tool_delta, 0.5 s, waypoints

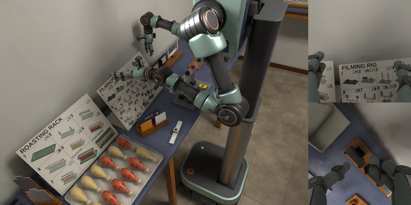R -117 801 1324, -6 100 0, -32 -2 95, 34, tips 0 -26 145, 12 25 147, -12 25 147. L -215 617 882, -81 18 56, 59 11 80, 126, tips 0 75 145, 12 -74 147, -12 -74 147. Base. Camera 1000, -8 69 72, 99 11 0

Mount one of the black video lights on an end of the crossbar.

R482486558503495435501t500499500i500500500m500500500 L500500501 B500500500
